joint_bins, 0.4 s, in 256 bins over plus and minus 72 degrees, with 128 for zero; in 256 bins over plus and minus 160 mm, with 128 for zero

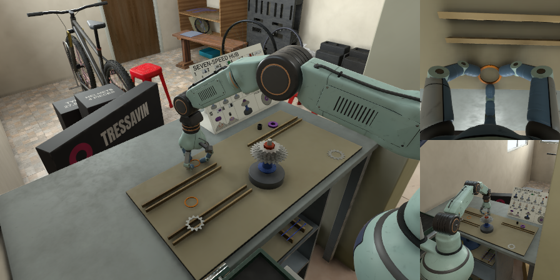R joints -12 68 52 -1 56 -49, 653 143 832, 0 1 -100, 48 88 1, 36, tips 0 -27 132, 23 13 132, -22 13 132. Torso joints 319. Base. Camera -4 570 1490, 65 -50 -58, -63 -77 -4

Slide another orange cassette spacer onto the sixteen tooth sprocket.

128 123 132 128 129 128 39 128 130 127 126 126 126 130 126 126 128 128 128 128
